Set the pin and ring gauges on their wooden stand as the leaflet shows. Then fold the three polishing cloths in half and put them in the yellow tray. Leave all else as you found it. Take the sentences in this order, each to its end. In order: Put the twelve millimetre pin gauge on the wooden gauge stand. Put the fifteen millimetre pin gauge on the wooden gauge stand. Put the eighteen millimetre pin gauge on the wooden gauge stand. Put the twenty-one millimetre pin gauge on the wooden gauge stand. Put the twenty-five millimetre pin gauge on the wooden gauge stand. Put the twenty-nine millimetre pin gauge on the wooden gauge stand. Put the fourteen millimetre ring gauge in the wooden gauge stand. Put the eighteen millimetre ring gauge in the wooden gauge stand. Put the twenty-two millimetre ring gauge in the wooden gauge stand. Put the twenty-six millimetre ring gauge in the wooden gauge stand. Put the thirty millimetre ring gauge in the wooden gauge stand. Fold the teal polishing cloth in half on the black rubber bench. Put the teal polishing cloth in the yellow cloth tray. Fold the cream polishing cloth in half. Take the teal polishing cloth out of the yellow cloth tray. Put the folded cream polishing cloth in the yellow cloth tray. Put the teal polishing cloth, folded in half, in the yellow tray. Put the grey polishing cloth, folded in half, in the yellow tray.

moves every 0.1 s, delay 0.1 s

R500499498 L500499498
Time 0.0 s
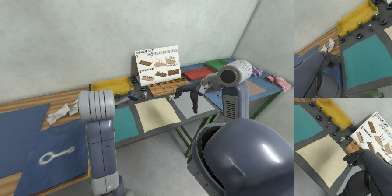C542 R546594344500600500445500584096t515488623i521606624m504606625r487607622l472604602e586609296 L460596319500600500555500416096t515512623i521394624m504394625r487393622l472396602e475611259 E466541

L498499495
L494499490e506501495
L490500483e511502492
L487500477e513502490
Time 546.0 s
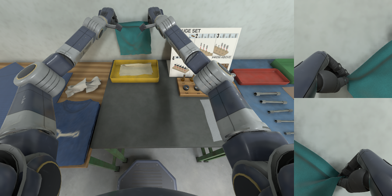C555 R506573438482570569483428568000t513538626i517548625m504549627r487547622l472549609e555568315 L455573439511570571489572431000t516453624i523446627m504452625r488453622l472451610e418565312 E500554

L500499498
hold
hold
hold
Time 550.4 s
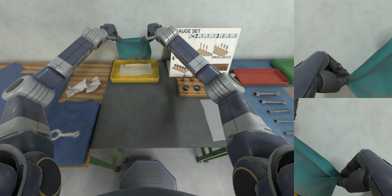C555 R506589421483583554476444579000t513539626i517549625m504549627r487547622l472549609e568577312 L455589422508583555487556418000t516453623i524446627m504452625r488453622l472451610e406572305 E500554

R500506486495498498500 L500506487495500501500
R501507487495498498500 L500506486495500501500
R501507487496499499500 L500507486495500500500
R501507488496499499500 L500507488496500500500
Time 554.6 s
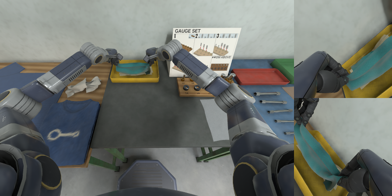C555 R505611393489597522456475586000t513539625i517549625m504550627r487547622l472549609e579585306 L455611394504597525485525404000t516452623i524445627m504452625r488453622l472451610e397577296 E500554

hold
hold
hold
hold
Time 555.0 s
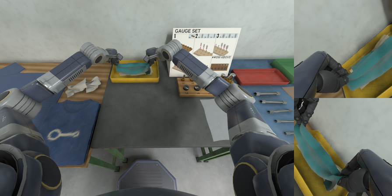C555 R505611393489597522456475586000t513539625i517549625m504550627r487547622l472549609e579585306 L455611394504597525485525404000t516452623i524445627m504452625r488453622l472451610e397577296 E500554

hold
hold
hold
hold
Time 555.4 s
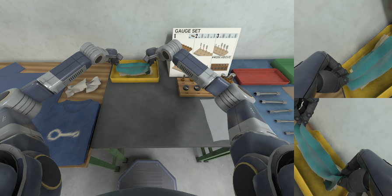C555 R505611393489597522456475586000t513539625i517549625m504550627r487547622l472549609e579585306 L455611394504597525485525404000t516452623i524445627m504452625r488453622l472451610e397577296 E500554

hold
hold
hold
hold
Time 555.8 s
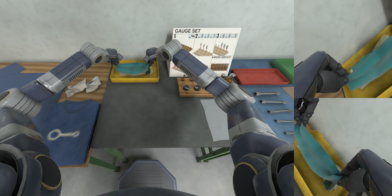C555 R505611393489597522456475586000t513539625i517549625m504550627r487547622l472549609e579585306 L455611394504597525485525404000t516452623i524445627m504452625r488453622l472451610e397577296 E500554

hold
hold
hold
hold
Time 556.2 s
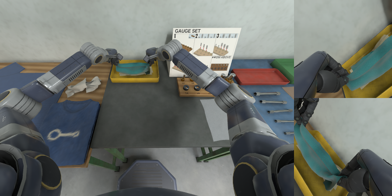C555 R505611393489597522456475586000t513539625i517549625m504550627r487547622l472549609e579585306 L455611394504597525485525404000t516452623i524445627m504452625r488453622l472451610e397577296 E500554

hold
hold
hold
hold
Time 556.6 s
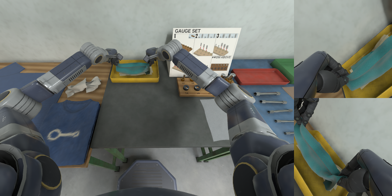C555 R505611393489597522456475586000t513539625i517549625m504550627r487547622l472549609e579585306 L455611394504597525485525404000t516452623i524445627m504452625r488453622l472451610e397577296 E500554

hold
hold
hold
hold
hold
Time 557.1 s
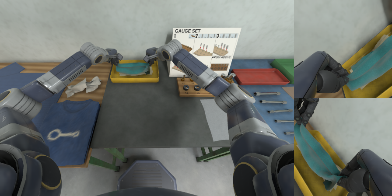C555 R505611393489597522456475586000t514539625i517549625m504549627r487547622l472549609e579585306 L455611394504597525485525404000t516452623i524445627m504452625r488453622l472451610e397577296 E500554

hold
hold
hold
hold
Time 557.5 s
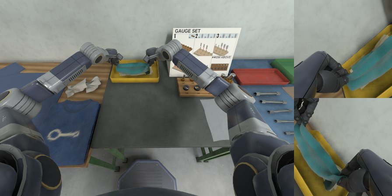C555 R505611393489597522456475586000t514539625i517549625m504549627r487547622l472549609e579585306 L455611394504597525485525404000t516452623i524445627m504452625r488453622l472451610e397577296 E500554

hold
hold
hold
hold
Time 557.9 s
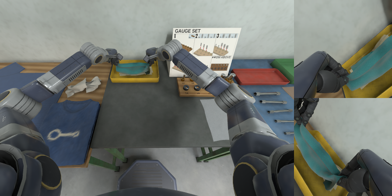C555 R505611393489597522456475586000t514539625i517549625m504549627r487547622l472549609e579585306 L455611394504597525485525404000t516452623i524445627m504452625r488453622l472451610e397577296 E500554

hold
hold
hold
hold
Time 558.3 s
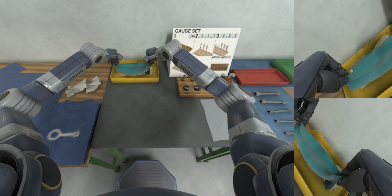C555 R505611393489597522456475586000t514539625i517549625m504549627r487547622l472549609e579585306 L455611394504597525485525404000t516452623i524445627m504452625r488453622l472451610e397577296 E500554

hold
hold
hold
hold
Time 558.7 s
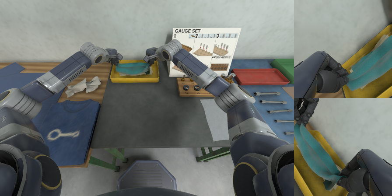C555 R505611393489597522456475586000t514539625i517549625m504549627r487547622l472549609e579585306 L455611394504597525485525404000t516452623i524445627m504452625r488453622l472451610e397577296 E500554

hold
hold
hold
hold
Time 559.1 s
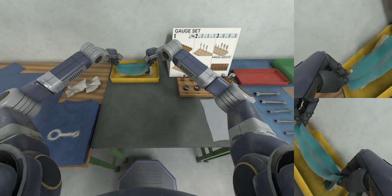C555 R505611393489597522456475586000t514539625i517549625m504549627r487547622l472549609e579585306 L455611394504597525485525404000t516452623i524445627m504452625r488453622l472451610e397577296 E500554

hold
hold
hold
hold
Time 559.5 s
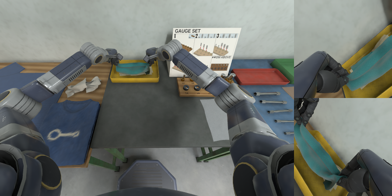C555 R505611393489597522456475586000t514539625i517549625m504549627r487547622l472549609e579585306 L455611394504597525485525404000t516452623i524445627m504452625r488453622l472451610e397577296 E500554

hold
R501495501 L500495500501500500500
R501491502501500501500 L500491502502500500500
R500486504503500502500 L500486504503500499500
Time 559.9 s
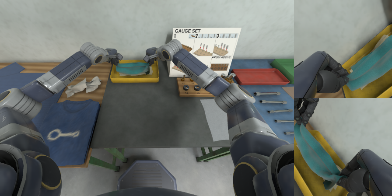C555 R506611393489597522457475586000t514539625i517549625m504549627r487547622l472549609e579584306 L455611394504597525485525404000t516452623i524445627m504452625r488453622l472451610e397577296 E500554

R500482505504501502500 L500482506503500499500e501491504
R500480506504501501500 L500479507504500500500
R501479507503501501500 L500478507504500500500
R501478507503501502500e499489504 L500478507504500499500
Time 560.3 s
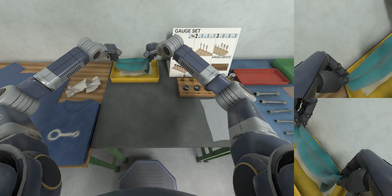C555 R505604396487595527458470586000t514539625i517549625m504549627r487547622l472549609e579582307 L455604396505596529485530406000t516452623i524445627m504452625r488453622l472451610e397574297 E500554

R501478507504501502500 L500478507505500499500
R501479507504501502500 L501479507505500500500
R501479507504501502500 L501479507504500500500
R501480508504501502500 L500479508504500500500
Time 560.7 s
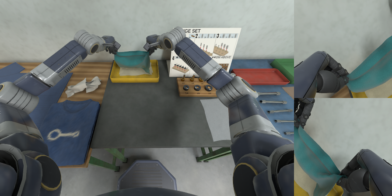C555 R505595399485594532460465584000t514539625i517549625m504549627r487547622l472549609e578578308 L455595400506593535485536408000t516453623i524446627m504452625r488453622l472451610e397571298 E500554

R500480509504501502500 L500480508504500500500e503492504
R500481509504501502500 L500481509505500499500e504490506
R500481510505501502500 L500481511506500499500
R501482511506502502500 L500482511505500499500
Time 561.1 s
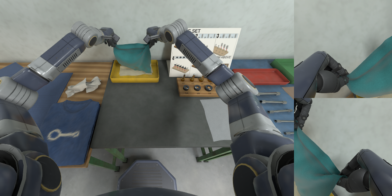C555 R505586404483591537462459583000t514539625i517549625m504549627r487547622l472549609e577575310 L455586405506591541486542410000t516453623i523446627m504452625r488453622l472451610e398567300 E500554

R501483512505502502500 L500482512505500499500
R501484513505502503500 L501484513506500499500
R501484513506502503500 L501484513506500500500
R501484514506503502500e492492504 L500485514506500500500
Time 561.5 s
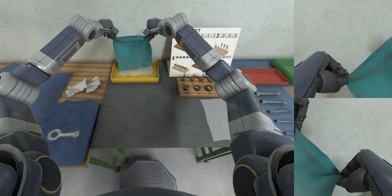C555 R505579410481587545466451580000t514539626i517549625m504548627r487547622l472549609e574573311 L455579411508587548486549414000t516453623i523446627m504452625r488453622l472451610e401566302 E500554

R501486514505503502500e491492504 L500486515506500499500
R501489515505502502500e490494504 L500489515506500499500
R501491517505502502500e489495503 L500491516505500499500
R501493518505502502500 L500493518505499499500
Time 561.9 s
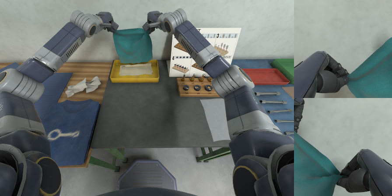C555 R506573418480583552470444577000t515539626i517549625m504548626r487547622l472549609e571570313 L455573418509583555487556418000t516453623i523446627m504452625r488453622l472451610e404565305 E500554

R501495518505501502500 L500495518505499499500
R501498519505501502500 L500498519505500500500
R501499519505502502500 L501499520506500500500
R501501518505502502500 L501501519505500499500
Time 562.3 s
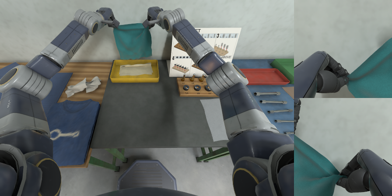C555 R506571427479579558473438574000t515539626i517549625m504548626r487547622l472549609e565568314 L455571427509579561487561422000t516453623i523446627m504452625r488453622l472451610e410565308 E500554

R501503517505501501500 L500504517505500499500
R501507514504501501500 L500507514
R501510511 L500510511503500500500
R501510507502500501500 L500510507503500500500e510500505
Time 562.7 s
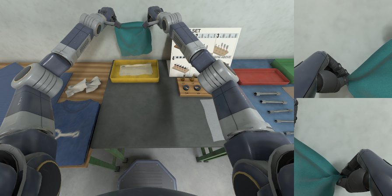C555 R506573435478574563476433570000t515539626i517549625m504548626r487547622l472549609e558567315 L455573436511575565488566426000t516453623i523446627m504452625r488453622l472451610e416566311 E500554

R501508504 L500509504e508501503
R501507500 L501505501e508504503
R501505497 L501506499e505504500
R501507496 L501507497e503503501
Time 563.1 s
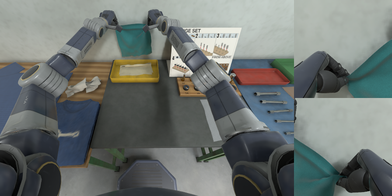C555 R506577439477573564476432569000t515539626i517549625m504548626r487547622l472549609e553567315 L455577439511573567488568428000t516453623i523446627m504452625r488453622l472451610e419566312 E500554

R501510496 L501509497e502504499
R501511496 L501511497
R501511496 L501513497
R501512496 L501512497
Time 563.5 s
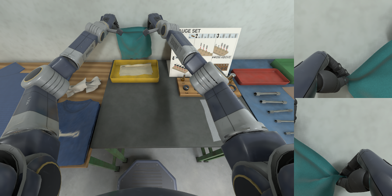C555 R506581439477573564476432569000t515539626i517549625m504547626r487547622l472549609e552569315 L455581439511573567488568428000t516453623i523446627m504452625r488453622l472451610e419569312 E500554

R501512496 L501511497
R501511496 L501511497
R501509496 L501511497
R501508496 L501508498
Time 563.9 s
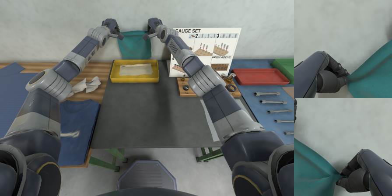C555 R506587439477573564476432569000t515539626i517549625m504547626r487547622l472549609e551572315 L455587439511573567488568428000t516453623i523446627m504452625r488453622l472451610e420572312 E500554

R501505496 L501505497
R501502496 L501503497
hold
hold
